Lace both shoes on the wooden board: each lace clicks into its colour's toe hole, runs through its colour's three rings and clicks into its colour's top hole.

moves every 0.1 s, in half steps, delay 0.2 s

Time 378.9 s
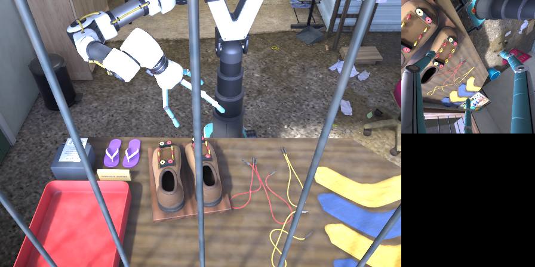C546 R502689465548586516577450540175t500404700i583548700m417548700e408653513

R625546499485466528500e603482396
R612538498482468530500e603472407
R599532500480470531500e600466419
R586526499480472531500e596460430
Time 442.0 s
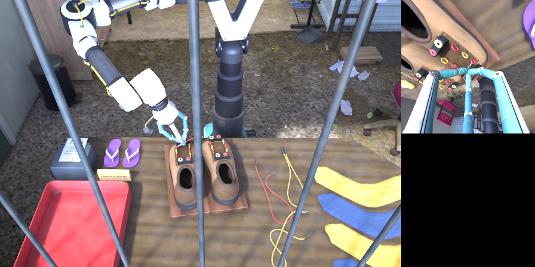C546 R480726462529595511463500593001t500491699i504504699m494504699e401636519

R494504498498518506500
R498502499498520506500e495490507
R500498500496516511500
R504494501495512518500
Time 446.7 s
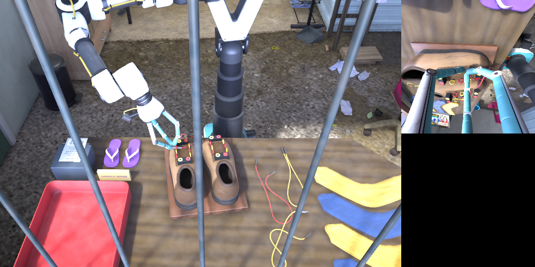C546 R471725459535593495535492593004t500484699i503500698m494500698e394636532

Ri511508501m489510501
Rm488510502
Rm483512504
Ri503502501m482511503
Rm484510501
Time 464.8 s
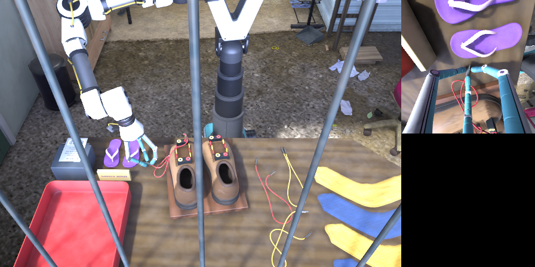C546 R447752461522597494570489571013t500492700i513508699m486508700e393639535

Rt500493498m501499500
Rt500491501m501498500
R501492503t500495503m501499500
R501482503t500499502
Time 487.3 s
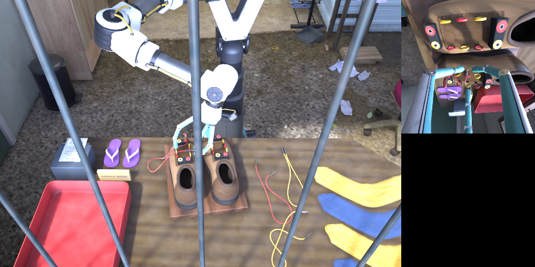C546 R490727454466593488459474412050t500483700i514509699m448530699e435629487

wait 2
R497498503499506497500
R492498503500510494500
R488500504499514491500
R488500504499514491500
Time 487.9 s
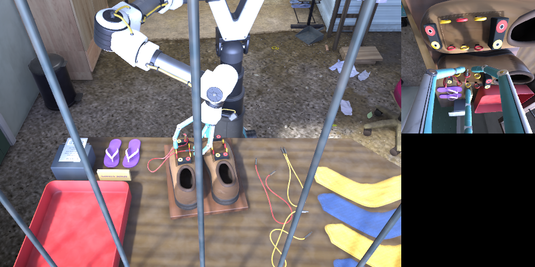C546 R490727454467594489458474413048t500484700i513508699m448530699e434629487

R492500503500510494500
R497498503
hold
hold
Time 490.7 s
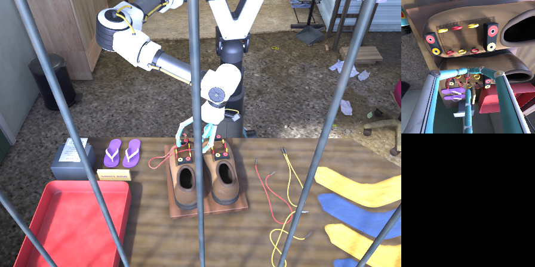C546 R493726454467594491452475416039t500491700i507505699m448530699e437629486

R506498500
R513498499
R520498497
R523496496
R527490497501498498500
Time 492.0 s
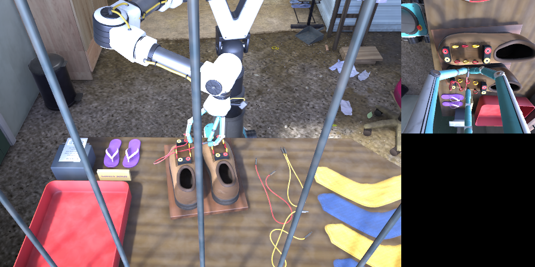C546 R506717456487599497459492409039t500491700i507505699m448530699e434627488

R581426512501504492500
R581428512500504494500
R581428512500504494500e551468479
R581426512500504494500e550466481
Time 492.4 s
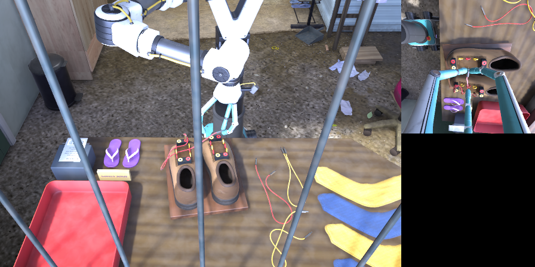C546 R518705458493600499459496409039t500491700i507505699m448530699e440623484

R583426513500504494500e552468482
R583426513500504494500e551470483
R581428512500506494500e555468485
R581428512500506494500
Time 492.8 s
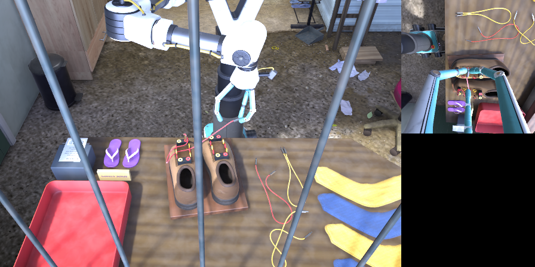C546 R532693460497600499457498410039t500491700i507505699m448530699e450617481

R577430513500504494500
R565442510500502494500
R547456507500502496500
R528476506
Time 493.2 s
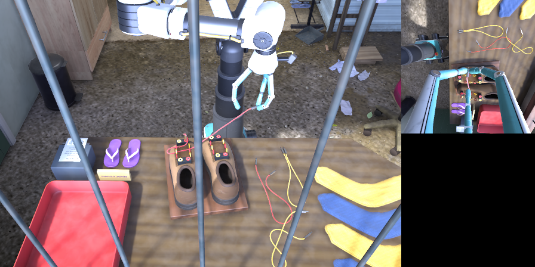C546 R545682462500600500454500411039t500491700i507505699m448530699e459612479

hold
hold
hold
hold
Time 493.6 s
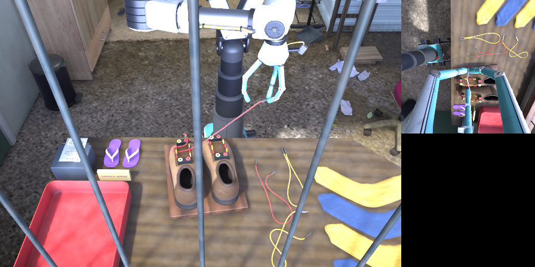C546 R550678463502600500454500411039t500491700i507505699m448530699e462611479

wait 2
R490494492502506501500
R477490482503514499500
R451482460503526499500
R426474441503538497500
R407468425505548498500
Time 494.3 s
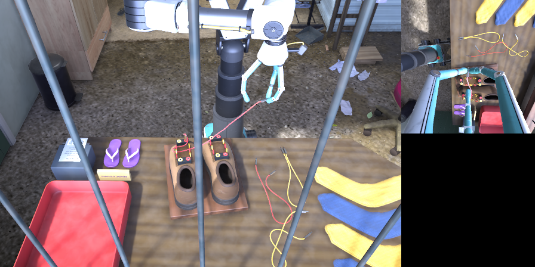C546 R548677461502600501450502414039t500491700i507505699m448530699e459611479

R397466417505554498500
R394466414505558498500
R393466416505558498500e448492525
R390470425507558498500
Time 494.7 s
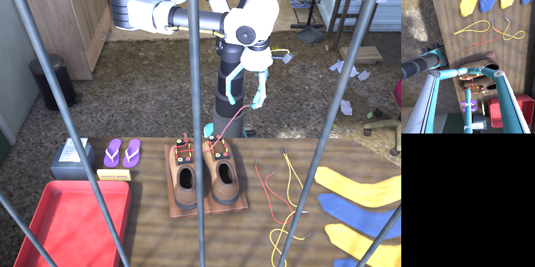C546 R533672448504600503428505431039t500491700i507505699m448530699e448611483

R385476436506558500500
R381488452508558501500
R377496467508558501500
R373508485508558501500
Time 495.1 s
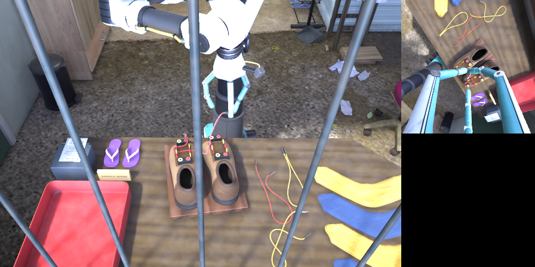C546 R514668435507600505409508459039t500491700i507505699m448530699e440610487

R369518501508558501500
R366526514508558501500
R365530521508556501500e417524560
R364532524510556502500e422522562
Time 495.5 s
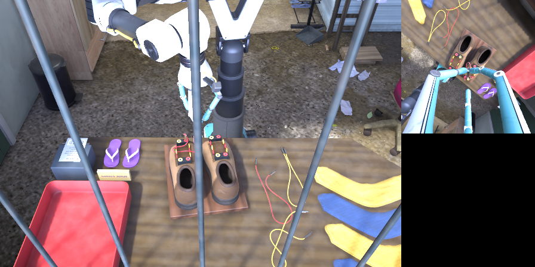C546 R492670432509599508401510492039t500491700i507505699m448530699e427614494

R365532527510556502500
R373538528512558502500
R383546530511558504500
R400558530511556504500
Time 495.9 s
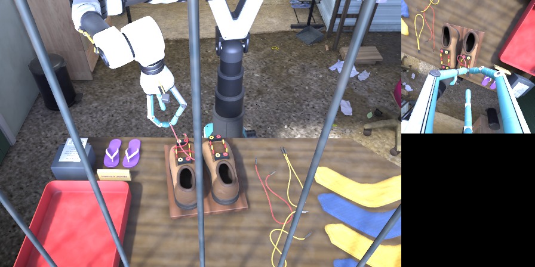C546 R469675435512599510404509525039t500491700i507505699m448530699e414618505

R419572533513556505500
R442586538513556505500
R463600539513556505500
R482612542511556504500e473536537
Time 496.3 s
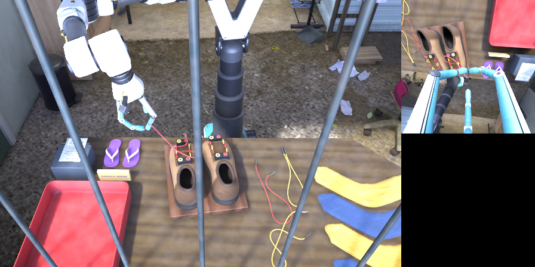C546 R452686440513598513417504556039t500491700i507505699m448530699e406623513

R493622545513556505500e480534531
R502626546513558505500e483534528
R505628547514556503500e486534518
R506626545513554505500e490536515
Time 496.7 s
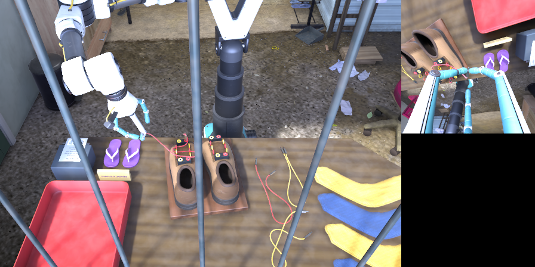C546 R449705447515598516440497580039t500491700i507505699m448530699e402629518

R504620540511548504500e494536510
R503600527507536505500
R501580515
R500566506
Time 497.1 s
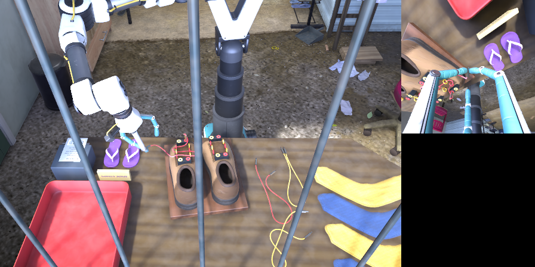C546 R449726454518597518466489593039t500491700i507505699m448530699e401634520

R497558501499502502500
R499556497
R496554499497500503500
R498554499
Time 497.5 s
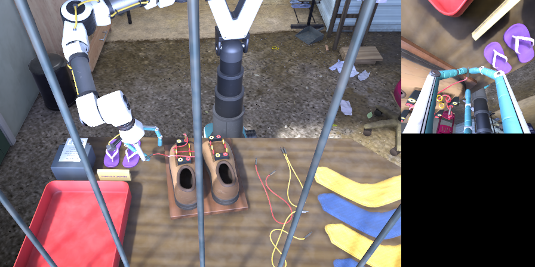C546 R449738455517597518472487595039t500491700i507505699m448530699e402638518

R498552499
R499546497497500501500
R499536497
R500522500497500501500
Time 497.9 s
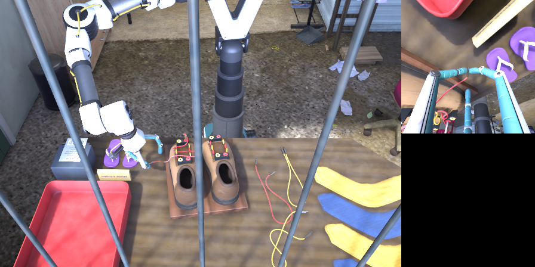C546 R448748454517597517472488595039t500491700i507505699m448530699e403641516

hold
hold
hold
Rt500491500i508504500m512493500
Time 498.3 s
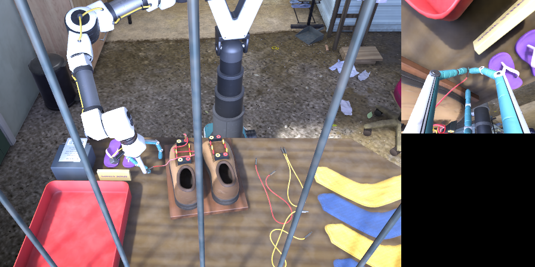C546 R448752453516597516472489595039t500491700i507505699m448530699e404642516

Rt500490499i510506499m518490500
Rt500491499i510506499m516491501
Rt500490500i504503500m513492501
Rt500496501i498499501m513493501
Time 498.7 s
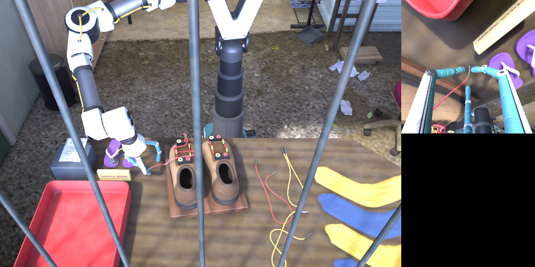C546 R448752453516597516472489595039t500482699i516510699m464521700e404642516

Rt500501502i496498501m514492500
Rt500507503i494497501m514492499
Rt500507503i497498500m511494499
Rt500510501i499499500
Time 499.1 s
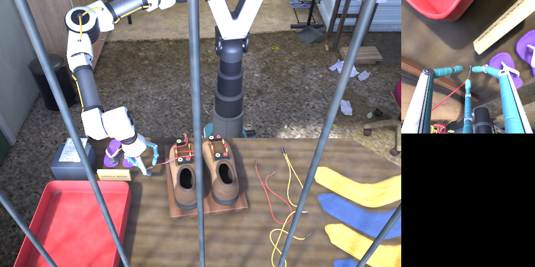C546 R448752453516597515472490596025t500481701i513509700m480511700e404642516

Rt500508499i501500500
Rt500505496
Rt500493497
Rt500494498
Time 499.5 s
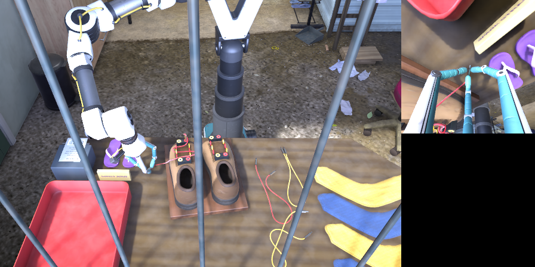C546 R448752453516597515472490596013t500492700i512508700m487508699e404642516

Rt500495501
R500494504t500500501i500499500m501500500
R500484504
R502476505497492503500
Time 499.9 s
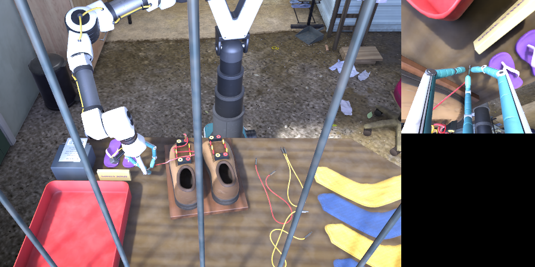C546 R448752453516597516472489595017t500485699i512508700m487508699e404642516

R506472507490478505500
R510478513482460508500
R513486516476444512500e486480518
R514492518475436514500
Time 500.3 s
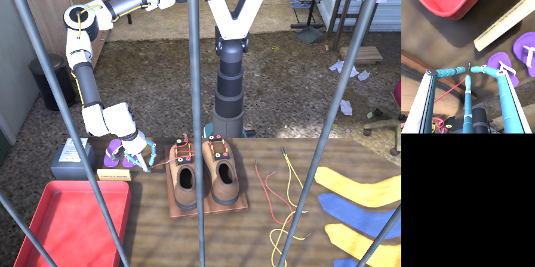C546 R448748454513598512463493593016t500486699i512507700m487508699e402640518

R514496518476436517500
R511498515484448513500
R509498510490468509500
hold
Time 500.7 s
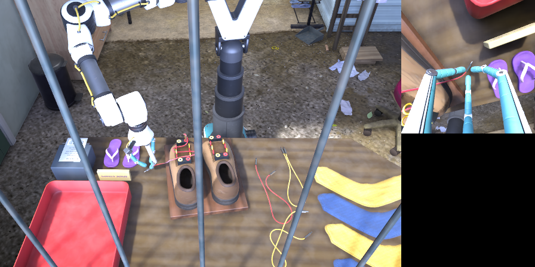C546 R449748456502600502433500574016t500486699i512507700m487508699e401637520

hold
hold
R501496503
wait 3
R501496503
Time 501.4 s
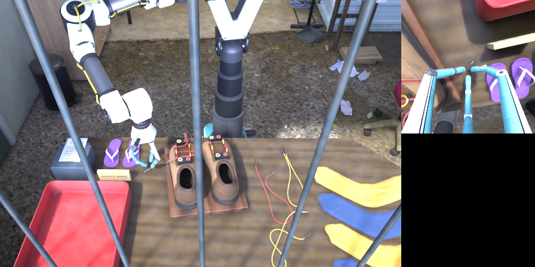C546 R449748456500600500429500570016t500486699i512507700m487508699e400637521

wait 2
R499508502500514500500
R499520502500526500500
R499526502500524500500
R501524503
R504514501
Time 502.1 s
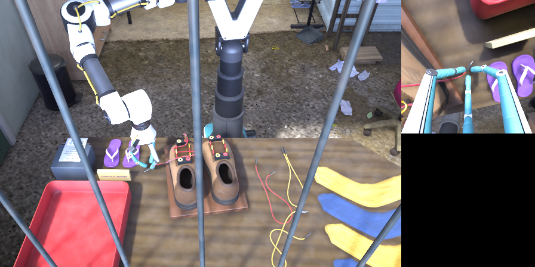C546 R449751456500600500436500577016t500486699i512507700m487508699e401638520

hold
hold
hold
Rt500504500i496497500m504497500
hold
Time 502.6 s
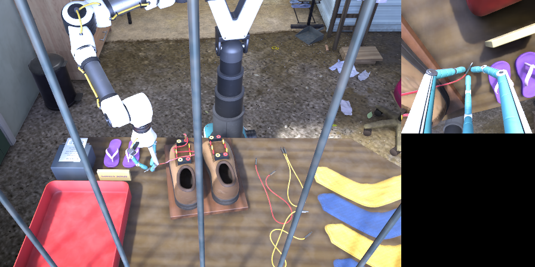C546 R449752456500600500438500578016t500486699i512508699m487508699e401639519

Rt500505500i496497500m504497500
Rt500505500i496497500m504498500
Rt500499500i496497500m499500500
R501500503t500499500i495497500m499500500
